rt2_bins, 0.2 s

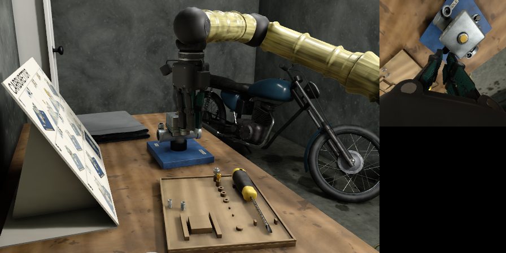R 679 -167 934, 0 1 -100, -75 -66 -1, 12. Camera 746 655 1164, -8 -96 -28, -100 8 1

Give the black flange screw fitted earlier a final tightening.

0 128 128 125 128 128 128 227
